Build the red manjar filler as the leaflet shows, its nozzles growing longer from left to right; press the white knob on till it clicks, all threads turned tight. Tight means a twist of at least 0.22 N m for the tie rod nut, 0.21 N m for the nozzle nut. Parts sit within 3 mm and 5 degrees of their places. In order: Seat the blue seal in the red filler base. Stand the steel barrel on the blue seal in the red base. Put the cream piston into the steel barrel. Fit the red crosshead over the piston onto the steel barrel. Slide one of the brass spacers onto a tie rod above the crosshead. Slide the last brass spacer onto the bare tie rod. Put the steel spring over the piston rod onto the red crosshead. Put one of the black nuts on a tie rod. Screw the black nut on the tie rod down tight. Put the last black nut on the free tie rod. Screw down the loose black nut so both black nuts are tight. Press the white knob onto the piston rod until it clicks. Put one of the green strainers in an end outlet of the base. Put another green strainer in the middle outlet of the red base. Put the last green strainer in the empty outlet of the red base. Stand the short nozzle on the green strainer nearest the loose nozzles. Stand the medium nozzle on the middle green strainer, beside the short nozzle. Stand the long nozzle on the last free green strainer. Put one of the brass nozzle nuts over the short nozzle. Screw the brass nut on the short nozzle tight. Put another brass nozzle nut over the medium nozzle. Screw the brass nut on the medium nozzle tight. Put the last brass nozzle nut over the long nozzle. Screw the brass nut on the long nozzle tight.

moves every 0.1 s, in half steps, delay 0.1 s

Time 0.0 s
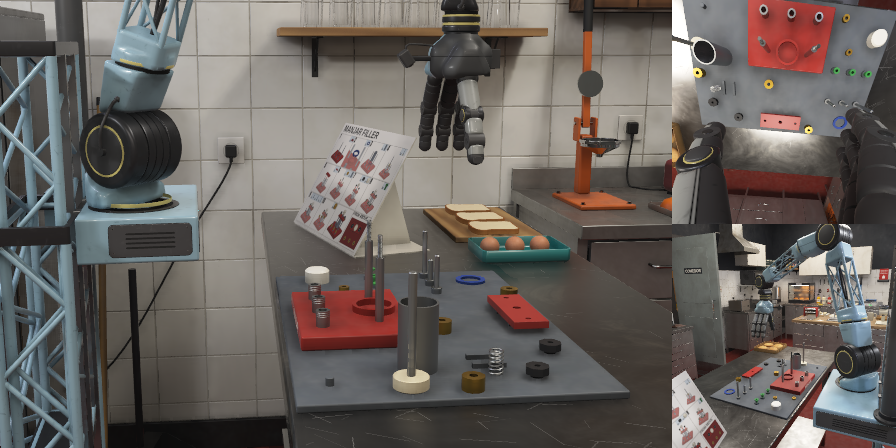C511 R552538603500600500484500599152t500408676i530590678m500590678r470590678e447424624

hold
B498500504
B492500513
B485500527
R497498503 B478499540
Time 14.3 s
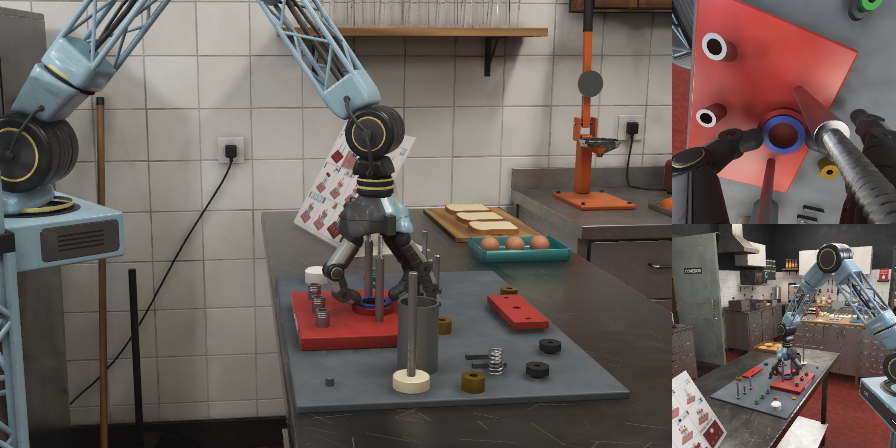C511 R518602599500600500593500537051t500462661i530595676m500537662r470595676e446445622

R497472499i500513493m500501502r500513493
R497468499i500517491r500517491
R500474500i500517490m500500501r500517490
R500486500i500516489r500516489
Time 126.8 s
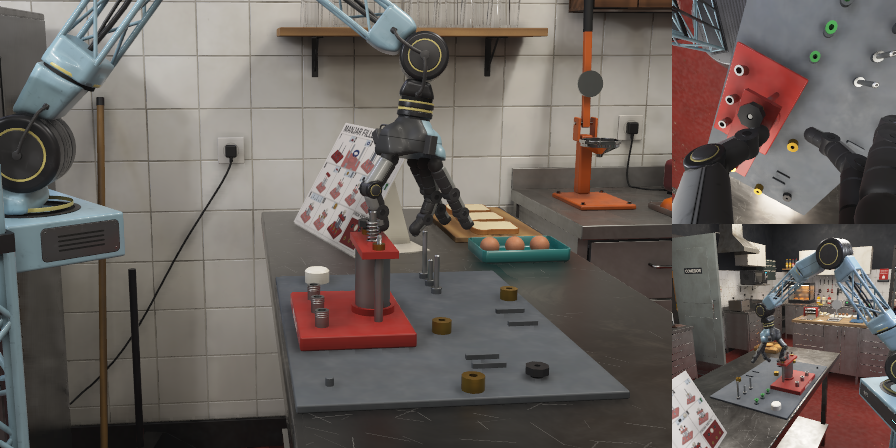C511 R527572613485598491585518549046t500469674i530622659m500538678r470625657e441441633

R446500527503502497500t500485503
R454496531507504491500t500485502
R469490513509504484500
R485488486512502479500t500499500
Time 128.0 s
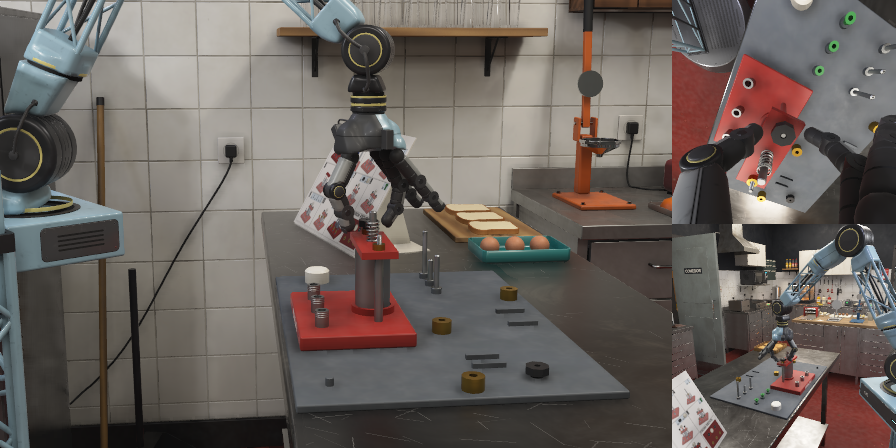C511 R516570614500600500586500550055t500459676i530622659m500538678r470625657e424431629

R498496501500468500500t500506500m500496501
R498498501500462500500m500496500
R500500500500464500500t500506500m500495500
R500500500500476500500t500504499m500495499
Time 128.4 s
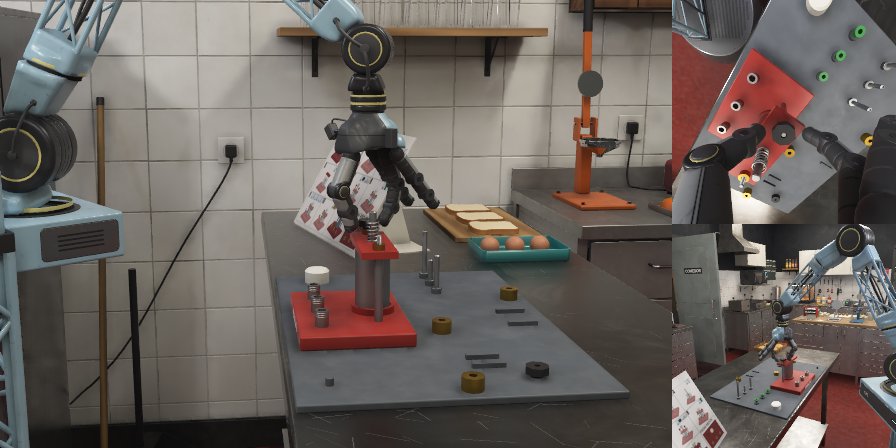C511 R516570614500600500576500565048t500463676i530622660m500535678r470625657e424431627

Rt500512497i500500499m500483496r500497502
Rt500502500i500503497m500498500r500500499
Rt500506499i500503497m500494499r500499500
Rt500497501m500505502r500502498
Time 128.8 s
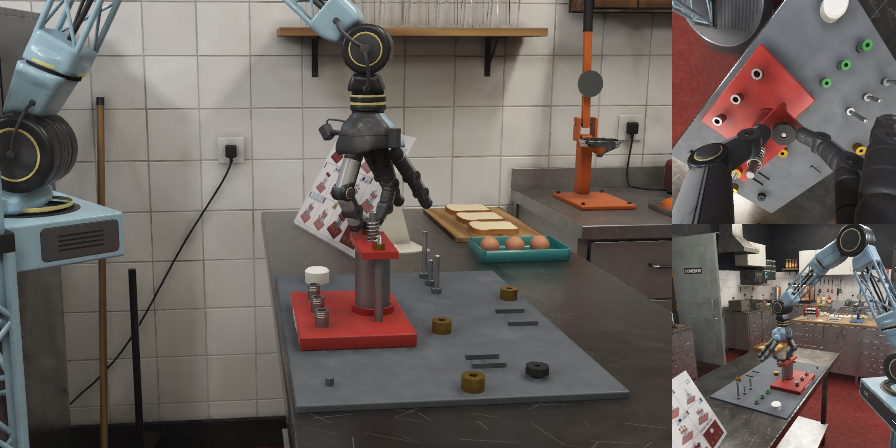C511 R516570614500600500568500573030t500471675i530619662m500525676r470622659e424431627

Rt500501500i500505495m500500501r500502499
Rt500504501m500497501
Rt500504500
Rt500504500m500495500
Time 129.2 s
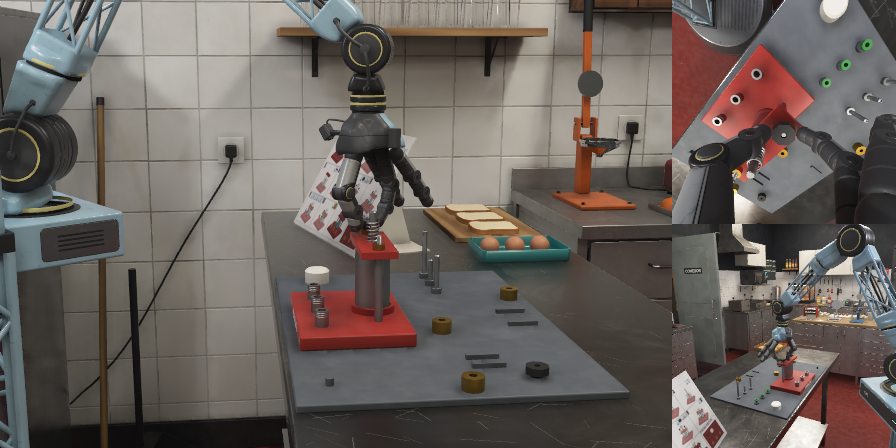C511 R516570614500600500568500573032t500471676i530619662m500526678r470626656e424431627

Rt500502499m500497499r500499501
Rt500509497i500503497m500485495r500497503
Rt500517494i500499501m500474489r500493506
Rt500521492i500496503m500469486r500491508
R500500500500504500500i500494504r500492507
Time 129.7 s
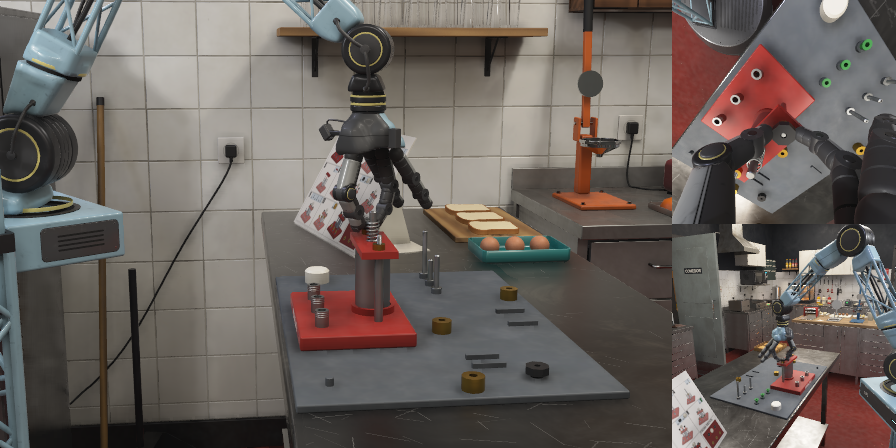C511 R516570614500600500568500573025t500474675i530617664m500523678r470621660e424431627

R500498500500514500500t500521492i500494505m500469486r500492506
R501498502500526500500i500496502r500492506
R500498500500542500500i500499500r500494504
R500498500500554500500i500498501
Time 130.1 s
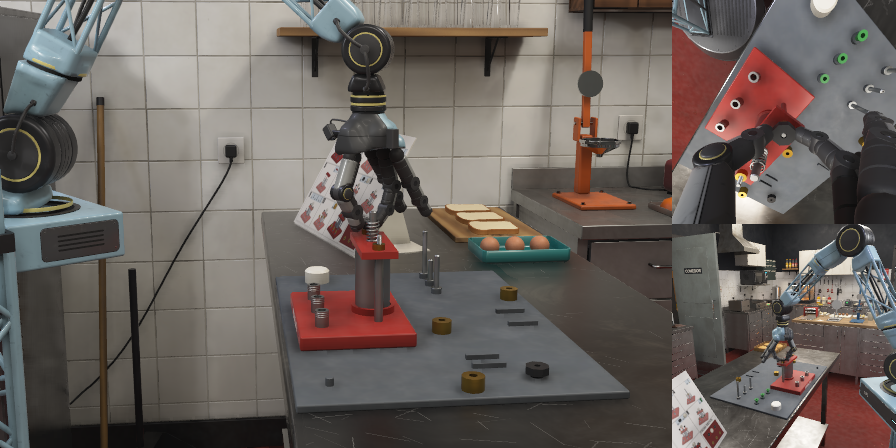C511 R516570614500600500578500563025t500475675i530608670m500523677r470609669e424431627

R500498500500560500500i500493504
R500498500500560500500i500492504r500497502
R500500500500560500500i500494503r500496503
R500500500500560500500i500495502
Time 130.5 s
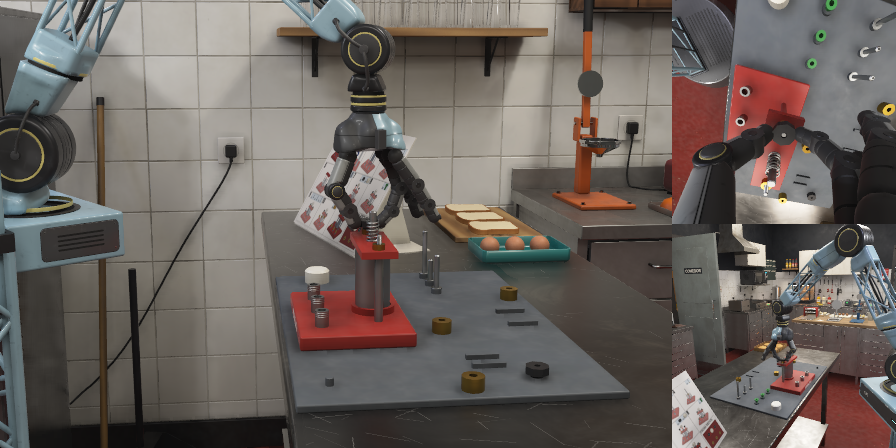C511 R516570614500600500597500526025t500474675i530601673m500523677r470607671e424431630

R500498500500560500500i500495502r500499500
R500498500500560500500i500495502r500502498
R500500500500562500500
R500500500500562500500
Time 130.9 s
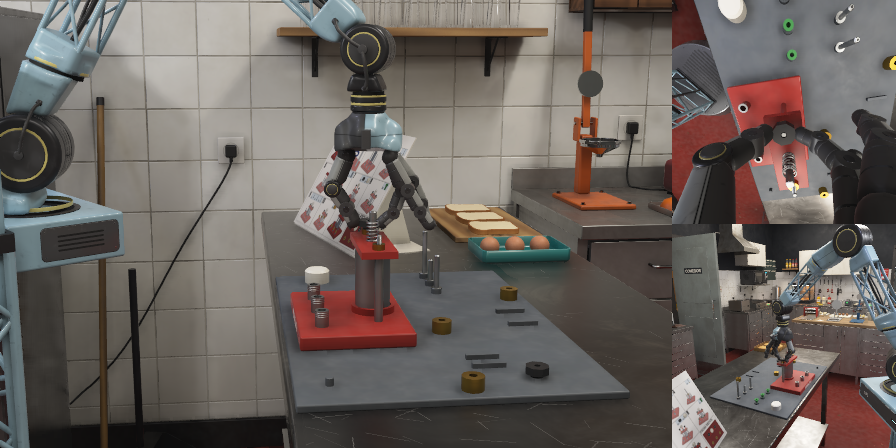C511 R516570614500600500599500484026t500474676i530596675m500524678r470602674e425431633

R498500501500562500500
R500500506500554500500
R503500509500532500500
hold
